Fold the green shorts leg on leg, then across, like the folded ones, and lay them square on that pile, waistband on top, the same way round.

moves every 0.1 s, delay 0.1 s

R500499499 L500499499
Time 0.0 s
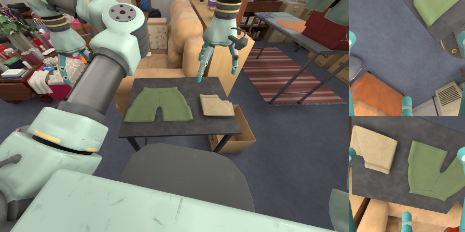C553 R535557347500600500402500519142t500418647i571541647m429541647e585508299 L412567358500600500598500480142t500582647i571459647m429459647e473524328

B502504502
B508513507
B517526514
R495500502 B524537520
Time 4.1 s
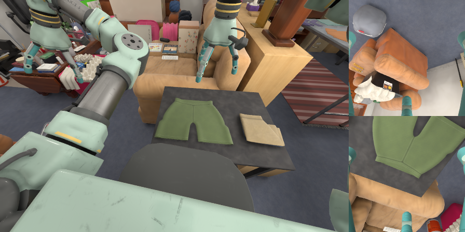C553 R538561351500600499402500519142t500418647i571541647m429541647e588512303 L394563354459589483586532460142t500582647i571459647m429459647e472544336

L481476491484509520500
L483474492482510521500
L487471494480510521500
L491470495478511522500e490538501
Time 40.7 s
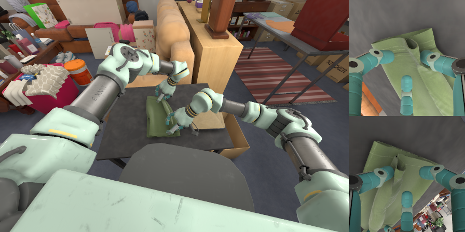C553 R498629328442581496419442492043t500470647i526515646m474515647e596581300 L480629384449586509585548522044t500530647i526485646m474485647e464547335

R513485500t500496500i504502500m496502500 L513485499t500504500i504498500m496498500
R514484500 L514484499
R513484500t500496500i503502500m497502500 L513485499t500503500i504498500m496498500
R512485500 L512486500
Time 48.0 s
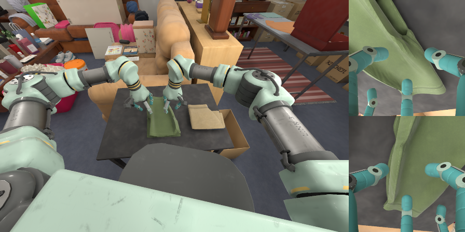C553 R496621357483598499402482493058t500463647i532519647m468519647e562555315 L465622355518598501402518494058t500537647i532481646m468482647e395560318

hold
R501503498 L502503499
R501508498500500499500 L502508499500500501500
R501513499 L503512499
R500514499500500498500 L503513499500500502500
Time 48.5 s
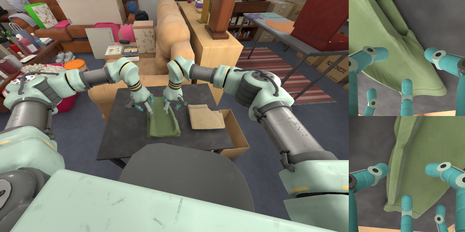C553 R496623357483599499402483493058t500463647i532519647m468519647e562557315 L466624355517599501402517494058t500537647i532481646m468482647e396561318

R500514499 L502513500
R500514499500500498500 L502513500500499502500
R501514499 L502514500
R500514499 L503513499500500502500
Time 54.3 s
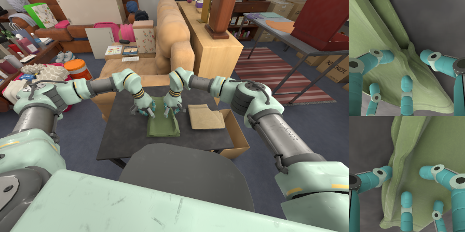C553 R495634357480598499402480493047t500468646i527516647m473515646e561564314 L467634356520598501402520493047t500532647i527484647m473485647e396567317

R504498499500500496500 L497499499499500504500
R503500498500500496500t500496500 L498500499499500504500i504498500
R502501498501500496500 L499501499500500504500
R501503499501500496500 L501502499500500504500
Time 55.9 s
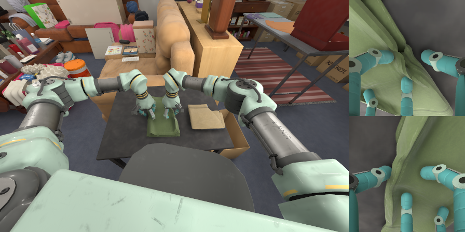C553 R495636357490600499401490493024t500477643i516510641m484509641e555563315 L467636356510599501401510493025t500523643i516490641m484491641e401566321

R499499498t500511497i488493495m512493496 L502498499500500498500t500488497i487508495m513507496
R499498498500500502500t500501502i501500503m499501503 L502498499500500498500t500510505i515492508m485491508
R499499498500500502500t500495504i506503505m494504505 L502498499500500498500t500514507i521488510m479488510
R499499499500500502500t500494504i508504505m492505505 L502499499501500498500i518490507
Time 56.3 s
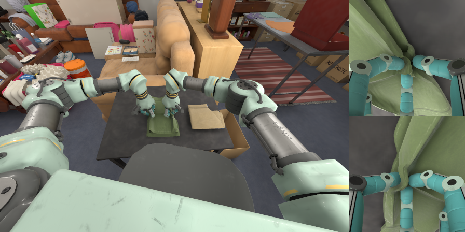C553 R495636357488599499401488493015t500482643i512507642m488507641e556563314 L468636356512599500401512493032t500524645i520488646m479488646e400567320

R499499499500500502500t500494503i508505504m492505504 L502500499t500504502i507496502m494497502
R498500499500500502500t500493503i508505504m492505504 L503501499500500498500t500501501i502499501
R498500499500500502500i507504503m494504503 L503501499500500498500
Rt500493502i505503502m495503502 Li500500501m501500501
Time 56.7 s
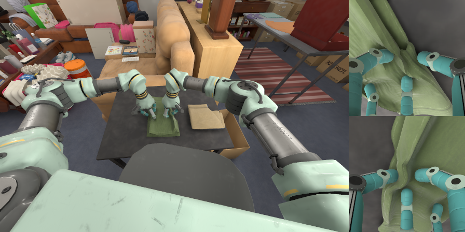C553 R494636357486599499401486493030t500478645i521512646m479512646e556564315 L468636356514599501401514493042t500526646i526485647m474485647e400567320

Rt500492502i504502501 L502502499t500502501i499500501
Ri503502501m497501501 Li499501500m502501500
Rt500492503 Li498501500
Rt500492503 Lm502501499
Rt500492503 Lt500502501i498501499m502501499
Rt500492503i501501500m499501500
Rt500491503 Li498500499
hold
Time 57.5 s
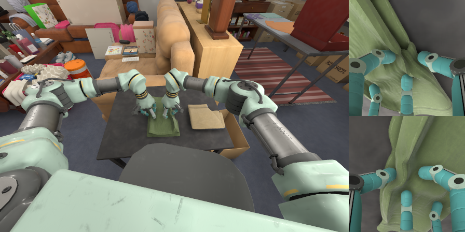C553 R493635358485599499401485493038t500475646i524514647m476514647e556564315 L468636357514599501401514493037t500526646i523486647m477487647e400567320

Rt500489503i502501500m498501500 Lt500503501
R503500499t500488503i501501500m499501500
R505498499500500501500t500486503i502501500m498502500
R506496499t500486503
R506495500t500486502i503502500m497502500
R505495500500500501500t500489501 Li500501500
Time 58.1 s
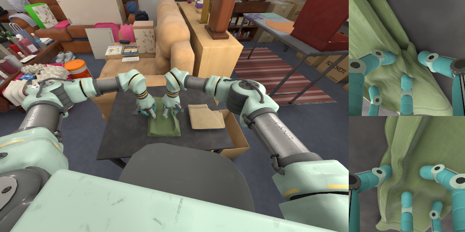C553 R494635358485599499401485493047t500466648i526515647m474515647e558563315 L468636357514599501401514493038t500527646i523486647m477486647e400567320

R505495499500500502500t500491500i504502500m496502500
R504496499t500496499
R505497499t500503499i504502500m496502500
R504498499500500501500t500507499
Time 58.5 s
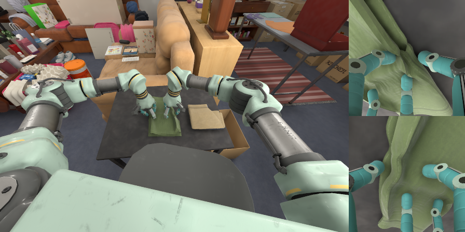C553 R496634357484599499402483493059t500456648i530517647m470517647e560563315 L468636356514599501401514493038t500527646i523487647m477487647e400567320

R504499499
R502500499t500504499
R501502499500500501500
R501503499 Lt500502502
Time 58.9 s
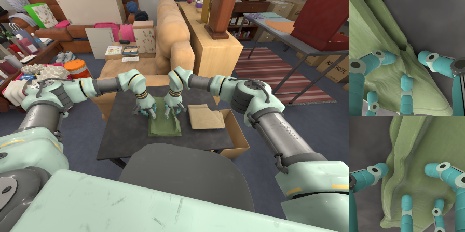C553 R496634357483599499402483493058t500463647i532518647m468519647e561563315 L468636356514599501401514493038t500527646i523487647m477487647e400567320

R501504499
R500504499
R500504499 Lt500502501
hold
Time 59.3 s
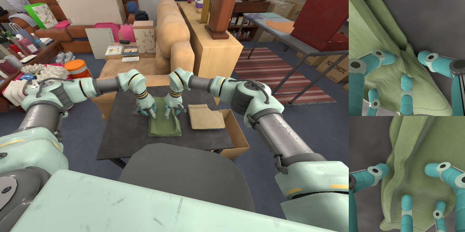C553 R496635358482598499402482493057t500464646i532518647m468519647e561564314 L468635356514599501401514493037t500526647i523487647m477487647e400567320

hold
R500502499499500501500i499499500m501499500
R499502499499500502500t500502500i495497499m505497499
R498503499499500503500t500508498i488493496m512493496
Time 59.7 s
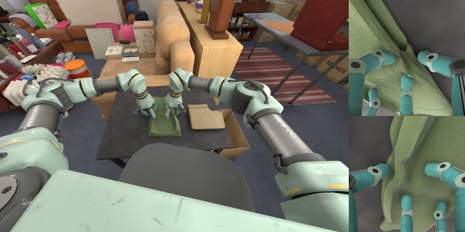C553 R496635358482598499402482494055t500464646i531518647m469518647e560564315 L468636357514599501401514493037t500526647i523487647m477487647e400567320

R498503499500500504500t500516496i479488492m521488492
R498502498500500505500t500523492i473484486m527484486
R498500498t500517495i481489491m519489491
R499499499500500504500t500508498i492495497m508495497
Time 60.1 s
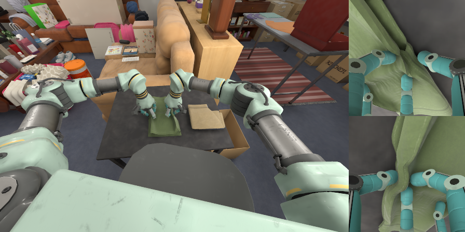C553 R495636358478598498403478494003t500485640i506503636m494503636e562566314 L468635356514599501401514493037t500526647i523487647m477487647e400567320

R499499499500500504500t500498502i502502503m497502503
R499500499500500504500t500491504i511507507m489507507
R498499499500500504500t500487506i517511509m483510509
R498499499500500504500t500493504i513508507m487508507 Lt500502500
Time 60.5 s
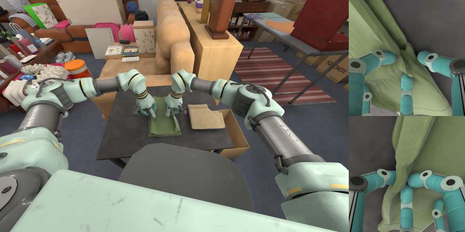C553 R495636358475597498404474494021t500479644i515508643m485508643e563567314 L468635356514599501401514493037t500526647i523487647m477487647e400567320

R499500499t500461505i496498500m503498500
R500502499499500503500t500470504i480488490m520489490
R501503499t500499497i459476482m541477482
R504507499499500501500t500507499i508504504m493504504 Lt500502501
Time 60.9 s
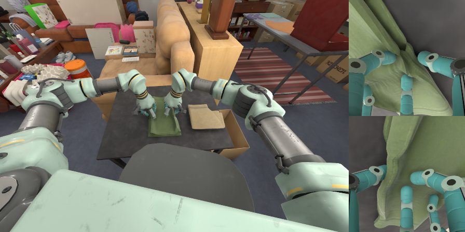C553 R493635358472596498404472493012t500468646i505501641m495501641e564567314 L468636357515599501401515493037t500526646i523487647m477487647e400567320

R503506499t500507501i518513506m482512506
Rt500503503i518514503m482514503
Rt500500503i510508501m489508501
Rt500498503i504503500 Lt500501501
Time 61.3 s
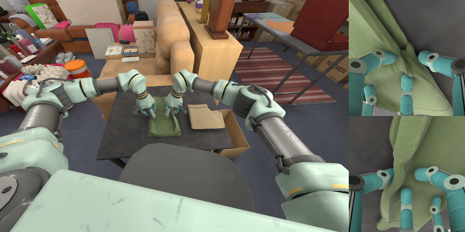C553 R494635358471596498404471493032t500478645i522511647m478512646e564568314 L468636357514599501401514493037t500527646i523487647m477487647e400567320

Rt500497503
Ri499500500m501500500 L501502499500500499500i499500500m501501500
R499504498500500501500 L501502499500500497500t500497499i495503498m505503498
R498505498t500498501i498499500m503498500 L501502499500500494500t500493498i490505496m510506496
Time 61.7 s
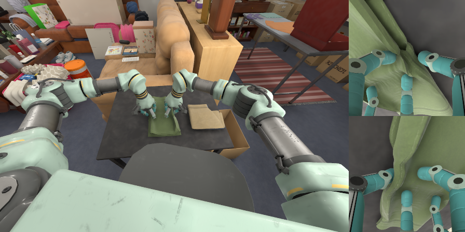C553 R494635358471596498404471493033t500478646i522513646m478513646e564568314 L468636357515599501401515493035t500527646i522488646m478488647e399567320

R497505498500500502500i498499500 L502502499500500492500t500488496i485509493m515509493
R496505498t500500501i497498500m503498500 L502501499501500491500t500488495i485509492m515509492
R496505497t500502500i497498499m502499499 L503500499501500492500t500484492i480511488m519511488
R497505497500500502500t500506498i492495496m508495496 L503500499501500494500t500488495i486508493m514507493
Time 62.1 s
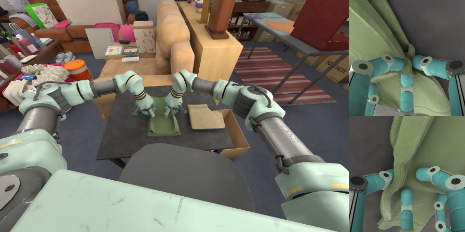C553 R493635358471596498405471493026t500481645i519511646m480511646e564568314 L469636356523597501403523493005t500514641i508496640m492496640e396570317

R497504497t500512495i483490491m517490491 L503500499501500495500t500491497i489506495m511505495
R497503498500500502500t500517492i477487486m523487486 L503500499500500496500t500490496i486507492m514507492
R498502498500500502500t500517491i478488486m522487486 L503500499500500496500t500489495i485508491m515507491
R499501499t500515492 L504501499500500496500t500488494i484509489m517508489
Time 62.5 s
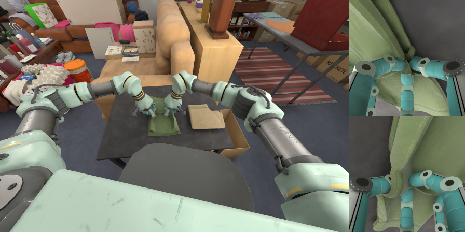C553 R492636357469595498405469493004t500490642i508505641m490505641e564569313 L470636356528596502404528493004t500512642i508496641m492496641e395571316

R499501499499500502500 L504501499500500496500t500487494i483509489m517509489
Rt500514493i484490490m518490489 L503501499500500496500
R499502499t500513493i485491490m517491490 Li484509490m516508490
Rt500512494i486492491m516491491 L502502499t500489495i485508491m515508491
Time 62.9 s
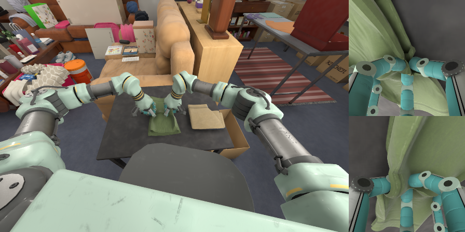C553 R492636357467594497406467494004t500490643i508505642m490505642e564570313 L471636357532595502406532493004t500511643i508496642m492496642e394572315

Rt500511495i488493493m514492492 Lt500491496i487508492m514507492
Rt500509496i490494494m511494494 Lt500492496i488507493m512506493
Rt500507497i492495496m510495495 L501502499t500493497i490506494m510505494
Rt500505498i494496497m507496497 L501502499t500495498i492505496m508504496
Rt500506498m508495497 Lt500494498i490506495m510505495
R500502498500500500500t500513493i485491490m516491490 Lt500486493i482510488m518510488
R501502498500500501500t500517490i480488486m521488485 L501502499500500499500t500483491i478513484m522512484
Rt500518489i479487485m522487484 L501502499500500498500t500483490i478513483m522512483
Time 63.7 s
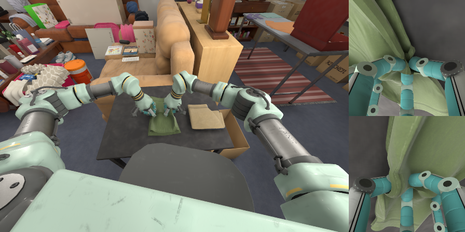C553 R492636358467594498406466494004t500490644i508505643m491506643e564570313 L471636357533594502406533493003t500511643i507495643m492496643e394572315

R501501498500500502500i479487484 L501501499
R500501499500500502500t500518489 L501501499500500498500t500483490m523513483
R500501499500500502500 L501501499500500498500
hold
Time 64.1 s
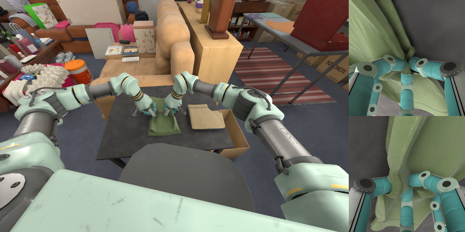C553 R492636357465594497407465494003t500491644i508505643m491506643e565571313 L471636357535594502407535493003t500511643i508495643m492496643e394572314

Rm523487483
hold
hold
R501499498500500501500 L501499498500500499500
R501497499500500502500 L501498498500500498500
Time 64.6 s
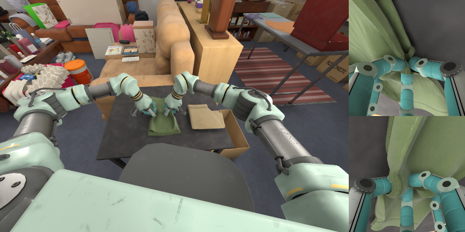C553 R492636357464593498407464494003t500491644i508505643m491506643e566571313 L471636357536593502407536493003t500511643i508495643m492496643e393573314

R501494499500500504500 L500494498501500496500
R501490499500500506500 L500490499501500495500
R502486499499500508500 L499485499501500492500
R503482498499500509500t500519488 L499482499501500491500
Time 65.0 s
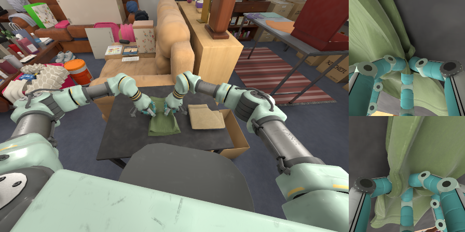C553 R492634357459591497409459494003t500491644i508505643m491505643e568572312 L471634356541591503409541493003t500511643i508496643m492496643e391572311

R503479499499500511500 L499480498501500489500
R503478499499500511500 L498479498501500489500
R502478499499500512500 L499479498501500489500
R502479499499500511500i479487484 L499479499501501489500
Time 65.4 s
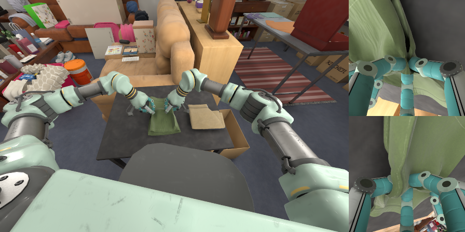C553 R492628357449586496414449494003t500491644i508505643m491506643e574572311 L470628356551586504414551494003t500511643i508496643m492496643e387572308

R503481499500500510500 L499481499501501490500
R503483499500500509500 L499483499501500491500
R502487499500500507500 L499486499501500493500
R501491499500500505500 L500490498500500495500
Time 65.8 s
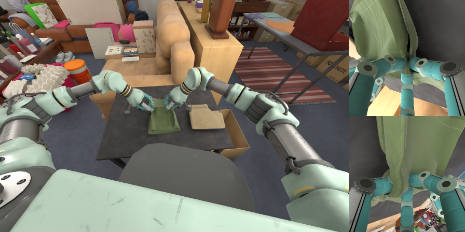C553 R492622357440580496420440495003t500491644i508505643m491506643e578574310 L470622356560580504421561495003t500511643i508496643m492496643e384572305

hold
R501497499
hold
hold
R501497499500500501500 L501497499
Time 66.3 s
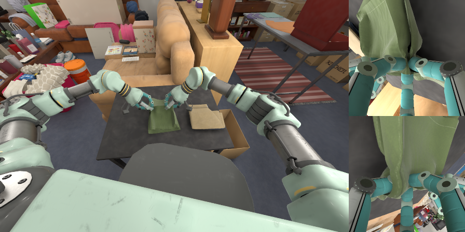C553 R492621357439579496421438495003t500491644i508505643m491506643e578574309 L470621356562579504422562495003t500511643i508496643m492496643e383572304

R501495499 L501495499500500499500
R501492499500500502500 L501492500
R502488499500500503500 L501488500501500497500
R502484500500500504500 L501484500501500496500
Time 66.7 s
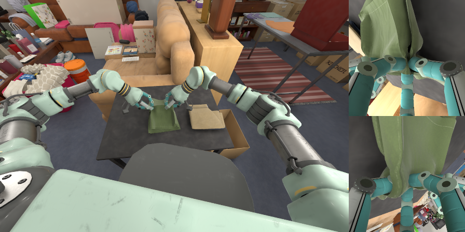C553 R493620357437578496422437495003t500491644i508505643m491506643e579574309 L470620356563578504422563495003t500511643i508496643m492496643e383571304

R502481500499500505500 L501481500501500495500
R502477500499500506500 L501478500501500494500e497493499
R502475501499500506500 L501475500500500494500
R502472501500500507500 L501472501500500493500
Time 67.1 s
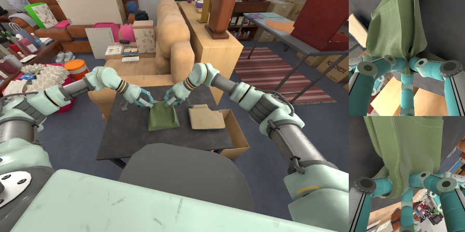C553 R493614358433574495426433495003t500491644i507505643m491506643e581573309 L471614357567574505426567495003t500511643i508496643m492496643e382569303

R503471501500500508500 L501471501501500493500
R503470501500500508500 L501470501501500492500
R503470501499500508500 L501470501501500492500i477513483
R503470501499500508500 L501470501500500492500
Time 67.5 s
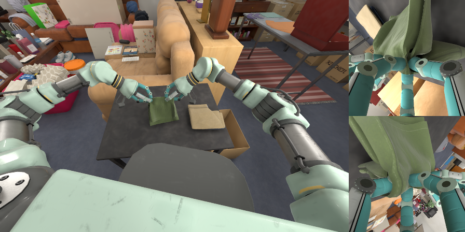C553 R493604359427568495432427495003t500491644i507505643m491506643e583571309 L471604357573568505432573495003t500511643i508496643m492497643e380568302

R503472501499500508500 L501472501500500493500
R503474501500500507500 L501474501501500493500i477513482
R502477500500500506500 L501476500501500494500m523512482
R502479500500500505500 L501479500501500495500
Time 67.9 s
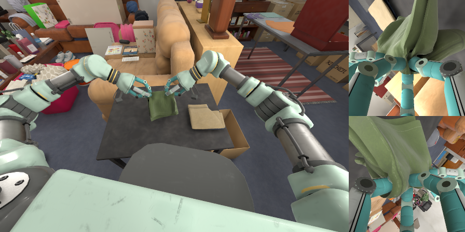C553 R494596359422562495438422496003t500491644i507505643m491506643e584570309 L471596358578562505438578496003t500511644i507496643m492497643e379566301

R501483499500500505500 L501483500500500496500
R502487499 L501487500500500497500
R501491499 L501490500500500497500
R501494499
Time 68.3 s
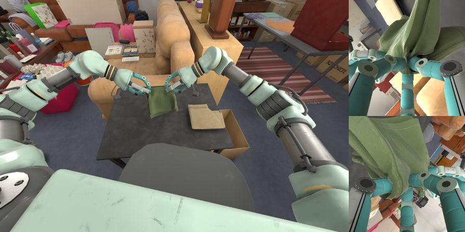C553 R494592360420559495441419496003t500491644i507505643m491506643e585569308 L471592358581559505441581496003t500511644i507496643m492497643e379566301

R501496499500500501500
hold
hold
hold
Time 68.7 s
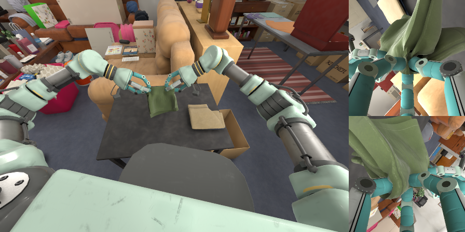C553 R494591360419559494442419496003t500491644i507505643m491506643e585569308 L471591358581558505442581496003t500511644i507496643m492497643e379566301

hold
hold
hold
hold
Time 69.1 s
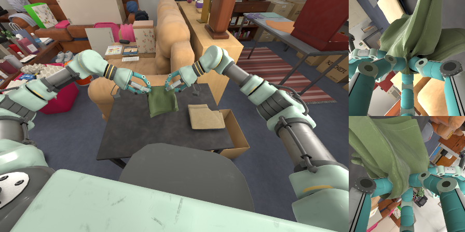C553 R494591360419559494442419496003t500491644i507505643m491506643e585569308 L471591358581558505442581496003t500511644i507496643m492497643e379566301

hold
hold
hold
hold
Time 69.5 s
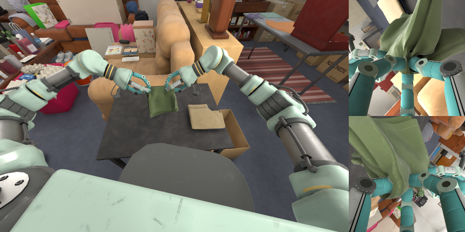C553 R494591360419559494442419496003t500491644i507505643m491506643e585569308 L471591358581558505442581496003t500511644i507496643m492497643e379566301

hold
hold
hold
hold
hold
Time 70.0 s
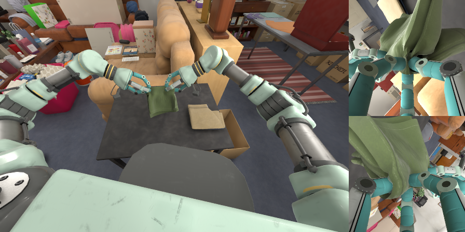C553 R494591360419559494442419496003t500491644i507505643m491506643e585569308 L471591358581558505442581496003t500511644i507496643m492497643e379566301

hold
R502498499 L502498499501500501500
R504498500501500500500 L504498500502500501500
R507498502503500500500 L508498502503501501500
R511497503505500500500 L511497504504502501500
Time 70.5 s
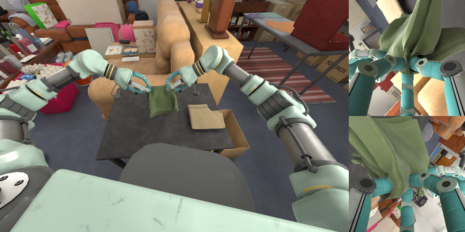C553 R495591360419559495441419495003t500491644i508505643m491506643e586569308 L472591359581559506441581497003t500511644i507496643m492497643e379566302

R515497505507499500500 L515497506506502501500
R519497507508499500500 L518497507507503502500
R522497509509499499500 L522497508509503502500
R525496510510500499500 L525497510510504502500
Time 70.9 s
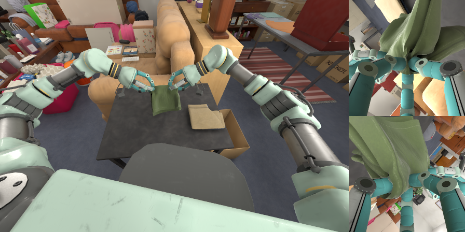C553 R500591363419559499441420489003t500491644i507505643m491506643e589568307 L477591361580560508440580504003t500511644i507496643m492497643e383567305

R527496511511500499500 L528496512511504502500
R530496512512500499500 L530496513512504503500
R532496513513499499500 L533496513512504503500
R534496513514499499500 L534496514513504504500
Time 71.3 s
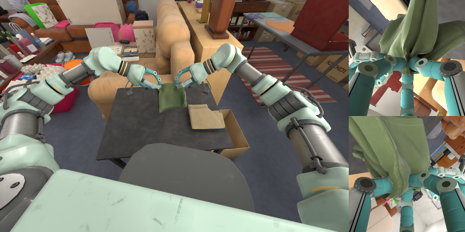C553 R509590367420560506440423479003t500491644i507505643m491506643e594568305 L486590366579560511438577517003t500511644i507496643m492497643e389567311

R535497514515500499500 L535496514513505504500
R536498514515500499500 L536497515513505504500
R537498514514500499500 L537498515513505504500
R537498514514500499500 L538498515513505503500
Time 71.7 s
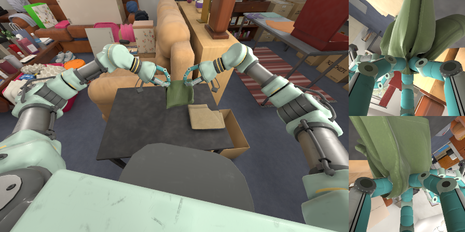C553 R520590372421559515440428466003t500491644i507505643m490505643e600568302 L497590371577562515437571531003t500511644i507496643m492497643e397567318

R537499514514500500500 L537498514513505503500
R537499513514500500500 L537499514513504504500
R537500513513500499500 L536499513512504504500
R536500512512500499500 L536499512511504504500
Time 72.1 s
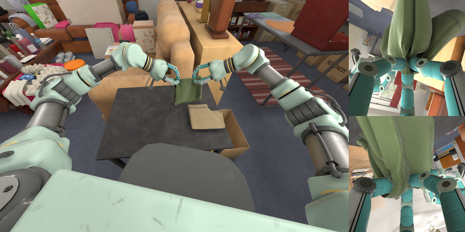C553 R531590377421557524439434456003t500491644i507505643m490505643e605569299 L509590376576562520436564543003t500511644i507496643m492497643e407567324

R534500511511500499500 L535500511510504503500
R532500510510500499500 L533500510509503503500
R530500508509500499500 L531500509508502502500
R529501507507500499500 L528500507507502502500
